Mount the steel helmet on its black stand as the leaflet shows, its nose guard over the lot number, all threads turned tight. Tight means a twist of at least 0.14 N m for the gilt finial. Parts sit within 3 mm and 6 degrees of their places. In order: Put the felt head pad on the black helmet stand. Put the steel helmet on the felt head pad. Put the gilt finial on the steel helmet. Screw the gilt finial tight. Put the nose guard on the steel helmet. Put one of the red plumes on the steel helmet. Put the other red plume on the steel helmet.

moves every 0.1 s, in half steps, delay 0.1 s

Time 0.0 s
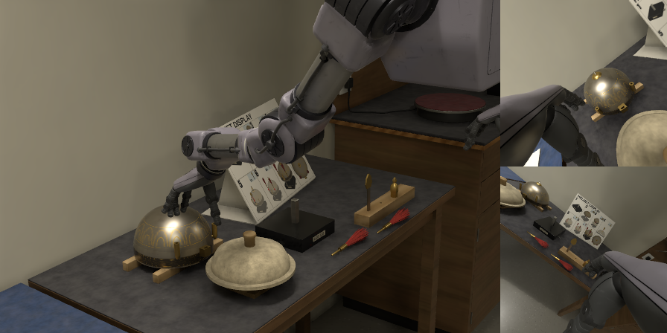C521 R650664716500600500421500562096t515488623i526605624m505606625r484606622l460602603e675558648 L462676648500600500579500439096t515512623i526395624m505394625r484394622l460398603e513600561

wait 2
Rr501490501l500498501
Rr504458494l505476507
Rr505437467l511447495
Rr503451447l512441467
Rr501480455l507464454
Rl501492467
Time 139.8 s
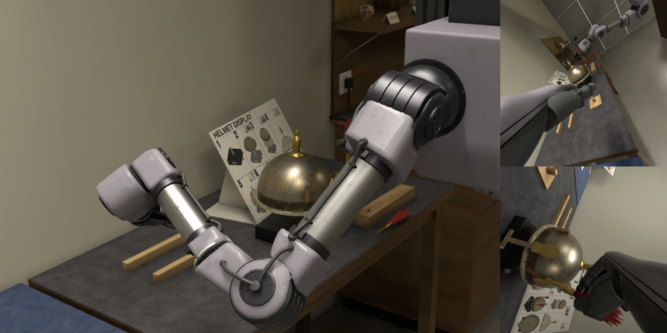C521 R556659718476536590403494477008t515533624i521555626m505557625r488543556l472540551e653658634 L458661569506598518462519409042t569412586i530360601m505351606r480359601l456381589e501640488

R481510519513494498500
R492522507
R498518499
hold
hold
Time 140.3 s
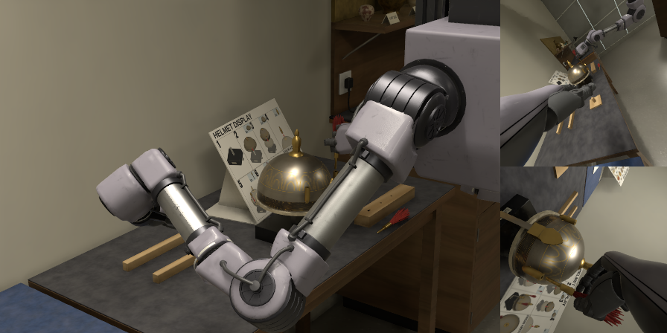C521 R550660723471525592404500470008t515533624i521555626m505557625r488543556l472540551e647660635 L458661569506598517462518409042t569412586i530360601m505351606r480359601l456381589e501640488

hold
hold
R500500500501498498500
R501504503
R501506503498498499500
R500510500
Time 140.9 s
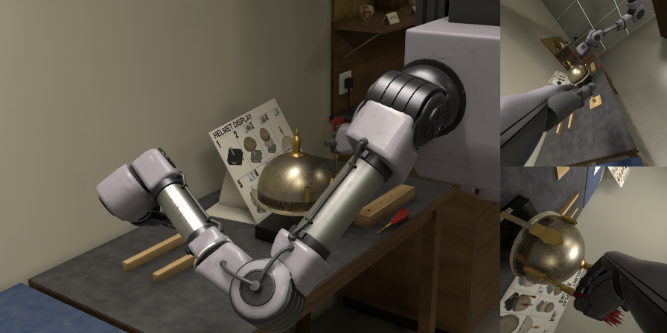C521 R550660724471525592405500470008t515533624i521555626m505557625r488543556l472540551e648659636 L458661569506598518462519409042t569412586i530360601m505351606r480359601l456381589e501640488

R500510500
R500512500
R500512500
R500510500
R500510500
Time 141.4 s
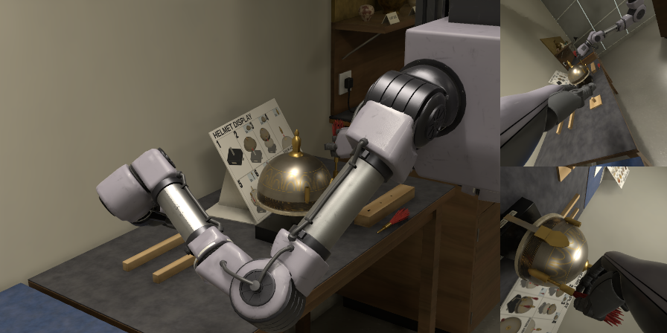C521 R550663724470526592405500469008t515533624i521555626m505557625r488543556l472540551e648660635 L458661569506598518462519409042t569412586i530360601m505351606r480359601l456381589e501640488

R500512500
R498512499
R498510499
R499510502
R499510502
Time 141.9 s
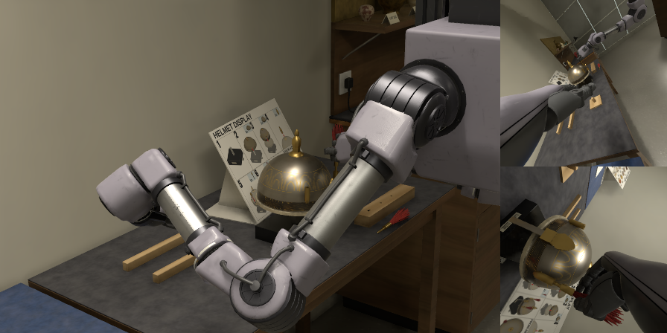C521 R550666724470526592405500469008t515533624i521555626m505557625r488543556l472540551e647660634 L458661569506598518462519409042t569412586i530360601m505351606r480359601l456381589e501640488

R500510500
R500510500
R500512500
R500512500
R500508500
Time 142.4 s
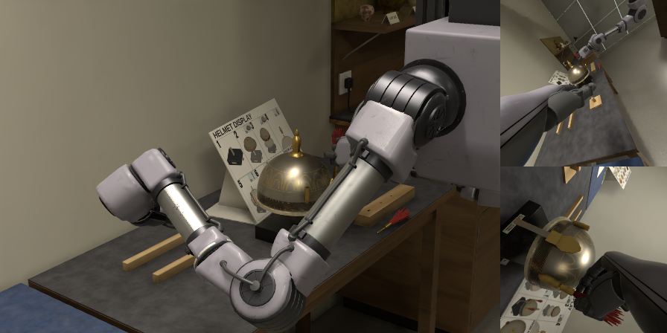C521 R550669724470526592405500469008t515533624i521555626m505557625r488543556l472540551e646661633 L458661569506598518462519409042t569412586i530360601m505351606r480359601l456381589e501640488

R500504500
hold
R500500500
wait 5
Rt503519493i499490496m500492497
Rt501509498i500495499m500496499
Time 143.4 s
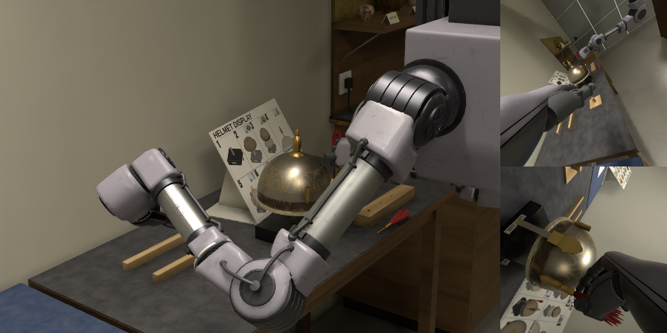C521 R550670724470526592405500469008t515533624i521555626m505557625r488543556l472540551e646661633 L458661569506598518462519409042t569412586i530360601m505351606r480359601l456381589e501640488

Rt500499500i500500499m500500499
Ri500500499m500500499
Ri500501500m500501500
Rt500500499i500501500m500501500
Rt500499500i500502500m500502500
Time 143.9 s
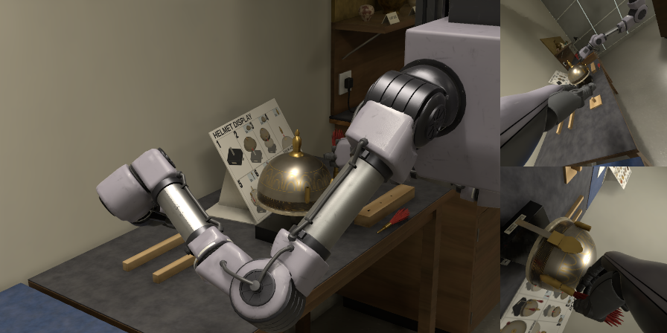C521 R550670724470526592405500469013t515531624i521557626m505559625r488543556l472540551e646661633 L458661569506598518462519409042t569412586i530360601m505351606r480359601l456381589e501640488

Rt500495500i501506500m500506500r500499501l500499501
Rt500492500i501511500m500509500r500499505l500499504
Rt500494500i501510500r500497507l500499505
Rt500498500r500498507l500499505
Rt501501500i500502500l500499504
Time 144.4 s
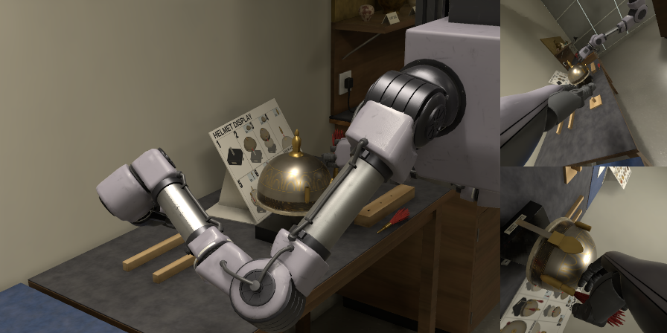C521 R550670724470526592405500469030t514523624i522568625m505568625r489541562l473539555e646661633 L458661569506598518462519409042t569412586i530360601m505351606r480359601l456381589e501640488

Rr500500503l500499503
R503494490
R507486474l500500501
R514482457497500501500l500500501
R522478446492500502500
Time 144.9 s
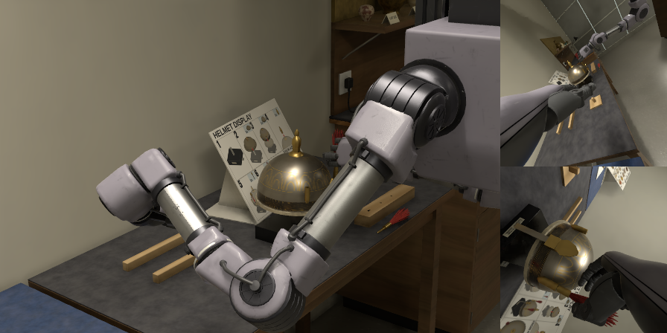C521 R551668720470526592405500469029t515525624i522569625m505569625r489540566l473538559e647661631 L458661569506598518462519409042t569412586i530360601m505351606r480359601l456381589e501640488

R542494463473498499500
R564520498449498493500
R583530535442502485500
R589528554449508477500
R585534561449520480500
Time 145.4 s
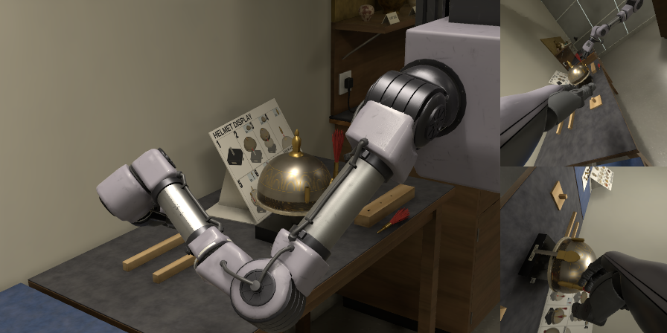C521 R568672718474559576404496471029t515525624i522569625m505569625r489540566l473538560e669646643 L459661569506598518462519410042t569412586i530360601m505351606r480359601l456381589e501640488

R578540562450534487500
R564546554454544498500
R553550546455550508500
R541556538456552515500
R532560533457554520500
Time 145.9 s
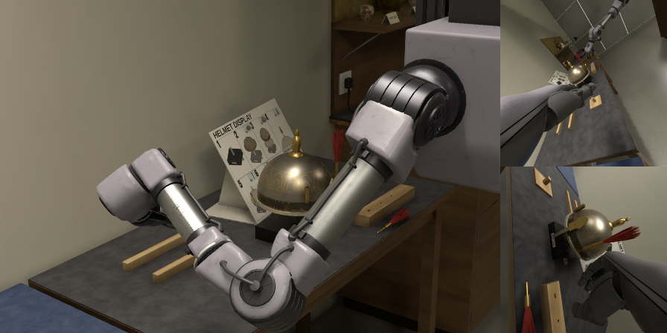C521 R587685732498589546401494509029t515525624i522569625m505569625r489540566l473538560e676626661 L458661569506598518462519409042t569412586i530360601m505351606r480359601l456381589e501640488

R524564527459554521500
R517566520461550522500
R512568515465546520500
R508570511471540516500
R502558505480528512500
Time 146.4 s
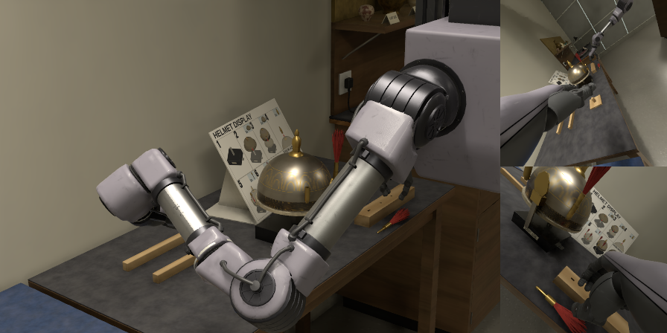C521 R592704737493599510419488557029t515525624i522569625m505569625r489540566l473538560e667637658 L458661569506598518462519409042t569412586i530360601m505351606r480359601l456381589e501640488

R500542500487518507500
R500522500
R500508500500502500500
hold
R500500500
hold
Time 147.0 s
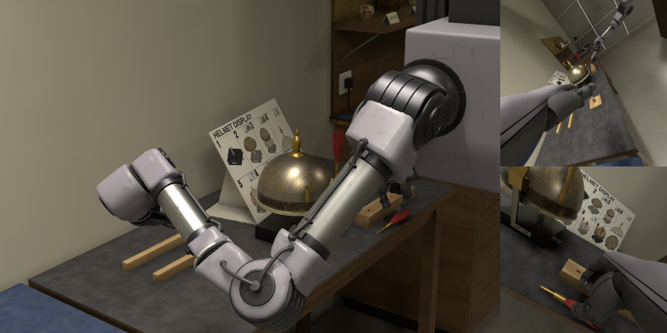C521 R592712737489599503426490567029t515525624i522569625m505569625r489540566l473538560e661644656 L458661569506598518462519409042t569412586i530360601m505351606r480359601l456381589e501640488

hold
R500514500
R501530503
R499540502500502500500
R500542500
R501536498
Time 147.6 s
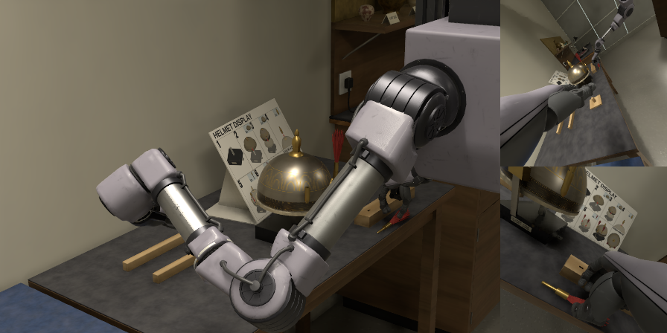C521 R592717737489599503427490567029t515525624i522569625m505569625r489540566l473538560e657646655 L458661569506598518462519409042t569412586i530360601m505351606r480359601l456381589e501640488

R500522500
R501510503
hold
hold
hold
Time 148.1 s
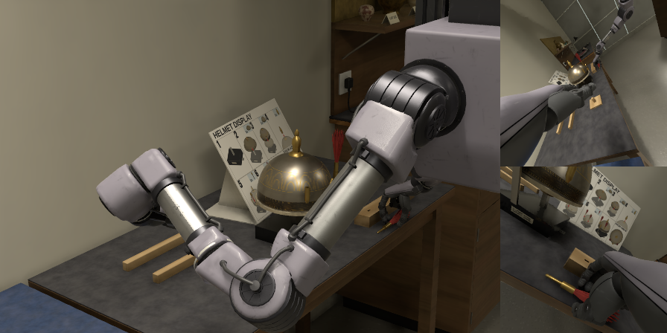C521 R592723737489599503427490568029t515525624i522569625m505569625r489540566l473538560e653649654 L458661569506598518462519409042t569412586i530360601m505351606r480359601l456381589e501640488

Rt500503500i500496500m500497500
Rt500504500i499495500m500495500
Rt500504500i499495500
Rt500504500i499494500m500495500
Ri499494500m500495500
Rt499503500i499494500m500495500
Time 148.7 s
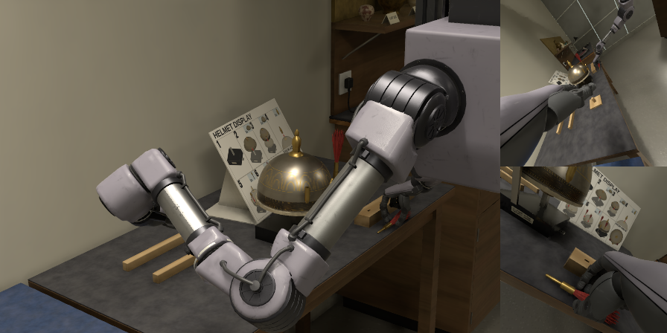C521 R592723737489599503427490568017t516530624i522562626m505562625r489540566l473538560e653649654 L458661569506598518462519409042t569412586i530360601m505351606r480359601l456381589e501640488

Rt499503500i499494500m500495500
Rt500504500i499494500m500495500
Rt500503499i500497499m500499499
Rt501511496i500494497m500496497r500500498l500500498
Rt502519494i499491496m500492496r500500497
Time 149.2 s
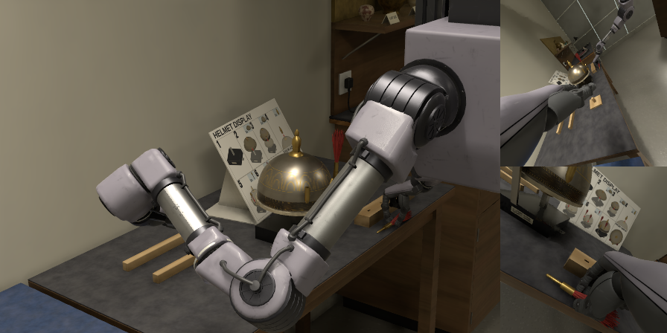C521 R592723737489599503427490568011t515531624i521556626m505558625r489540566l473538560e653649654 L458661569506598518462519409042t569412586i530360601m505351606r480359601l456381589e501640488

Rt503521493i499490496m500491496r500500497l500500497
R500488500i499489496m500491496r500500497
R500470500t502520493m500490496r500500497l500500498
R500456500r500500497l500500498
R500454500r500500497l500500498
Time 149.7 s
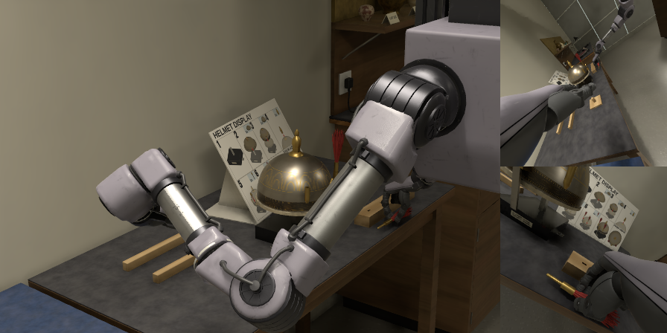C521 R592719737489599504427490568009t515533624i521556625m505557625r489540561l473538556e655648654 L458661569506598518462519409042t569412586i530360601m505351606r480359601l456381589e501640488

R500466500
R500486500r500501497l500501498
hold
hold
Rr500501499l500501498
hold
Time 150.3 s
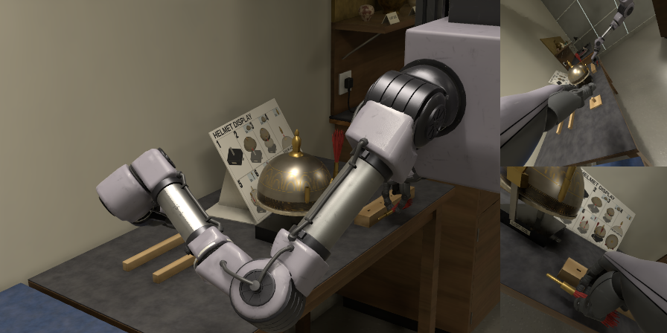C521 R592713737489599503427490568009t515533624i521556625m505557625r488542556l473539552e660644655 L458661569506598518462519409042t569412586i530360601m505351606r480359601l456381589e501640488

hold
R500494487504490497500
R499486472508478493500
R499476454512464490500
R495468441515454488500
R488460428520444488500
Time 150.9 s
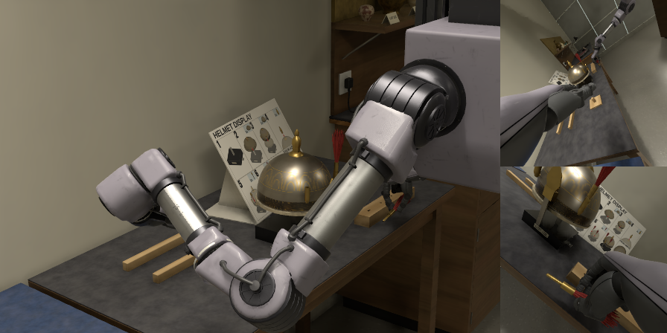C521 R592709730494599509414490551009t515533624i521556625m505557625r488542556l472539551e665641655 L458661569506598518462519409042t569412586i530360601m505351606r480359601l456381589e501640488

R481454420522436489500
R473450422524434490500
R467446426524432493500
R458442426526430498500
R450438428529430502500
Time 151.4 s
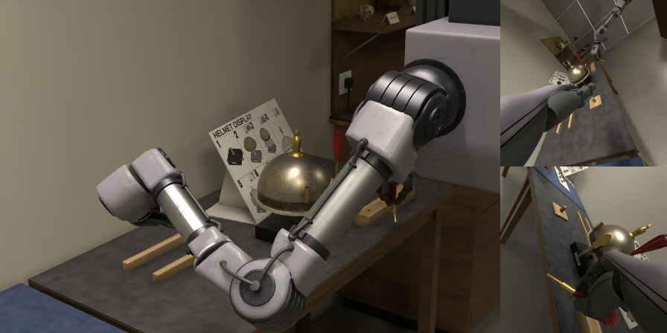C521 R585695710491595529401494491009t515533624i521556625m505557625r488542556l472539551e678628657 L458661569506598518462519409042t569412586i530360601m505351606r480359601l456381589e501640488

R438436433529434509500
R430436440530440516500
R423434448533448524500
R419434457532454533500
R414436466531462539500
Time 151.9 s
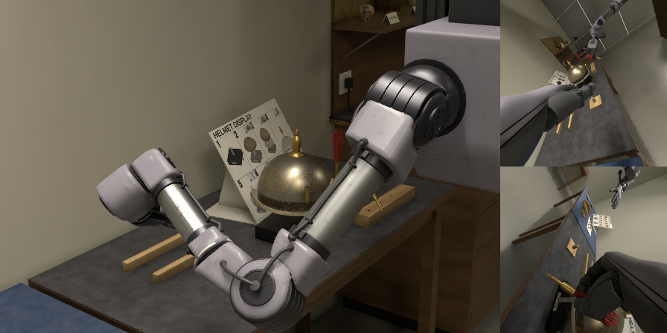C521 R566677694458580543422493438009t515533624i521556625m505557625r488542556l472539551e678623661 L458661569506598518462519409042t569412586i530360601m505351606r480359601l456381589e501640488

R411438476531472544500
R405442486536478548500
R404446497539482550500
R417456512545488544500
R431466524548492537500
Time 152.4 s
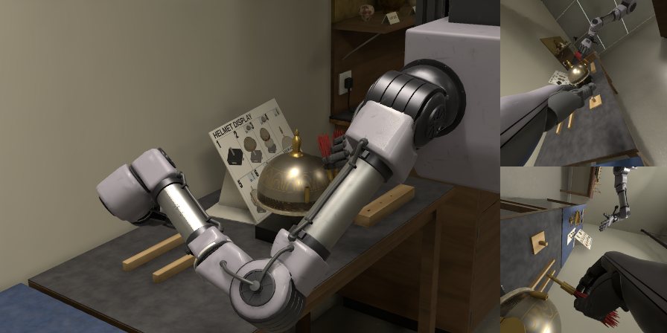C521 R540660690422537550443489418009t515533624i521556625m505557625r488542556l472539551e665643652 L458661569506598517462518409042t569412586i530360601m505351606r480359601l456381589e501640488

R455488526541494524500
R477508522530496511500t503521492r500501500l500501500
R493520512516498504500
R500524504
R500516500
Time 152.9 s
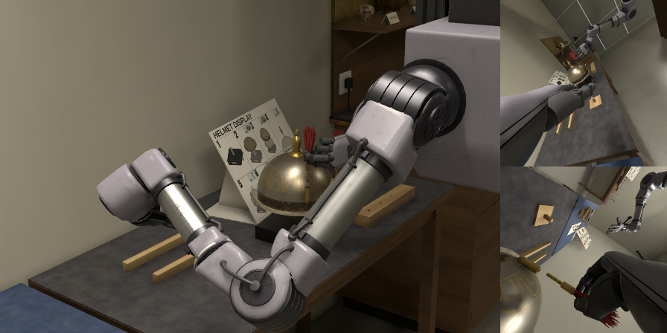C521 R531658695416509553447504415008t515533624i521556626m505557625r488543556l472540551e653652649 L458661569506598518462519409042t569412586i530360601m505351606r480359601l456381589e501640488

hold
hold
hold
R501502503
R500504504503502499500
R500508504
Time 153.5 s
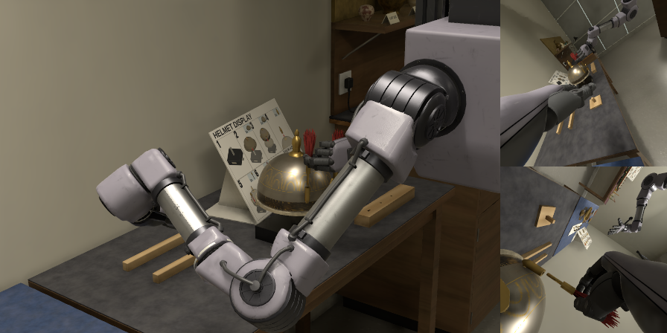C521 R531660695416509553447504415008t515533624i521556626m505557625r488543556l472540551e653652648 L458661569506598518462519409042t569412586i530360601m505351606r480359601l456381589e501640488

R499510502
R500510500
R500510500
R500512500
R499512502
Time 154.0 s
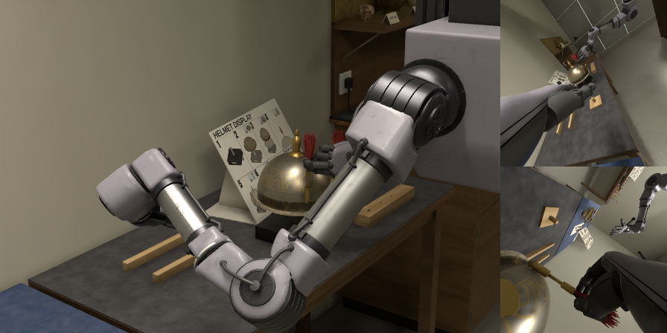C521 R530663696416509554446505416008t515533624i521556626m505557625r488543556l472540551e652653647 L458661569506598518462519409042t569412586i530360601m505351606r480359601l456381589e501640488

R499510502
R500510500
R500512500
R500512500
R500510500
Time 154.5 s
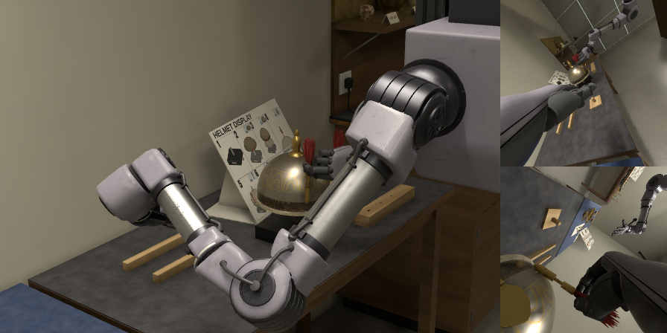C521 R530666696416509554446505416008t515533624i521556626m505557625r488543556l472540551e651654646 L458661569506598518462519409042t569412586i530360601m505351606r480359601l456381589e501640488

R500510500
R500510500
R500510500
R499512502
R499512502
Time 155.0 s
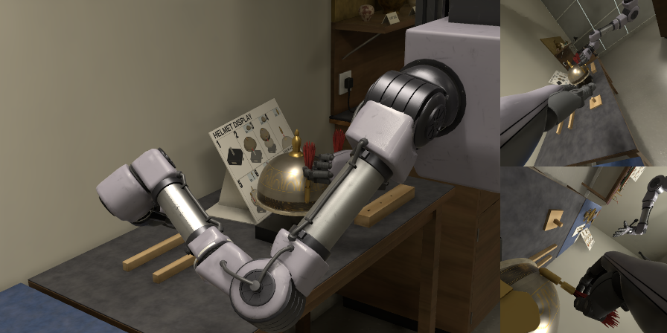C521 R530669696416509554446505416008t515533624i521556626m505557625r488543556l472540551e651654645 L458661569506598518462519409042t569412586i530360601m505351606r480359601l456381589e501640488

R500508500
hold
R500500500
hold
hold
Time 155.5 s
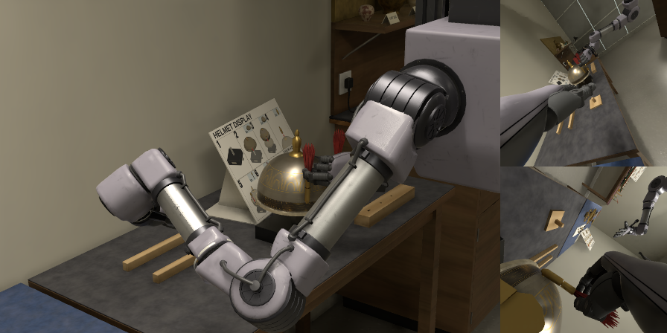C521 R530670696416509554446505416008t515533624i521556626m505557625r488543556l472540551e650655645 L458661569506598518462519409042t569412586i530360601m505351606r480359601l456381589e501640488

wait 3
Rt502516495i499491497m500492496
R502500501t501506499i500497499m500497499
Rt500499500i500501500m500501500
hold
Ri500501500m500501500
Rt500500499m500501500
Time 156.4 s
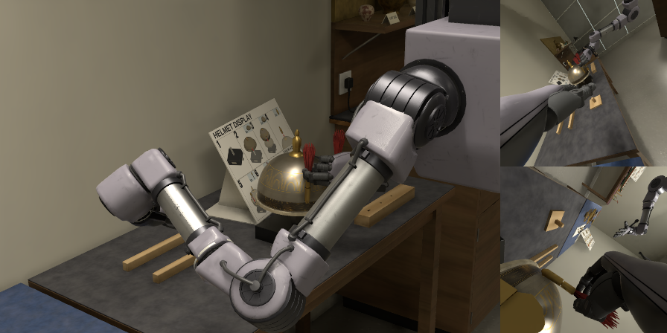C521 R530670696416509554446505416012t515531624i521558626m505559626r488543556l472540551e650655645 L458661569506598518462519409042t569412586i530360601m505351606r480359601l456381589e501640488

Rt500498500i500502500m500503500
Rt500494500i501507500m500507500r500499502l500499502
Rt500492500i501511499m500509499r500498506l500498505
Rt500495500r500497507l501498506
Rt500499500m500503500r500499506l500499505
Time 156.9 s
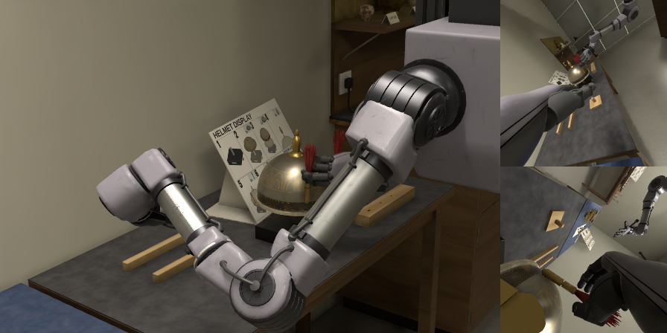C521 R530670696416509554446505416027t515525624i522566625m505567625r488541560l473538555e650655645 L458661569506598518462519409042t569412586i530360601m505351606r480359601l456381589e501640488

Ri500501500r500500504
R501500498l500500502
R511496492
R525490484
R541484474r500499501
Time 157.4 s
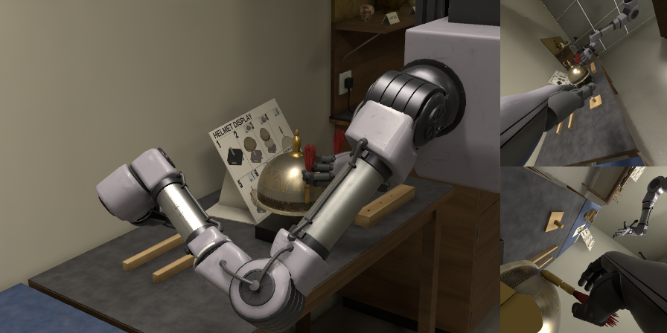C521 R532669695416509554446505416029t515525624i522569625m505569625r489541565l473538559e652654645 L458661569506598518462519409042t569412586i530360601m505351606r480359601l456381589e501640488

R554480465499500497500
R567484454492500485500
R574488446485500474500
R569490446481502472500
R557492456484502475500
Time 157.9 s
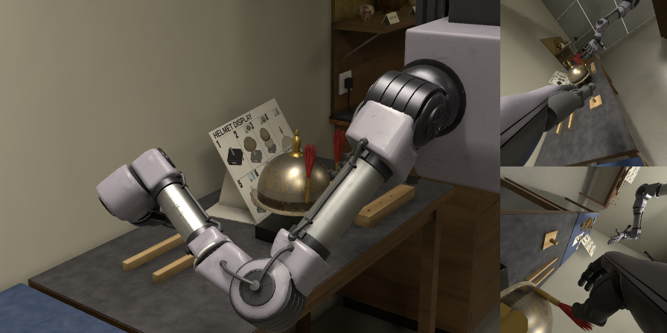C521 R549666684419525553447506416029t515525624i522569625m505569625r489540566l473538559e673640649 L458661569506598518462519409042t569412586i530360601m505351606r480359601l456381589e501640488

R540494467487502482500
R527494478492502489500
R515498490496500495500
hold
R500500500
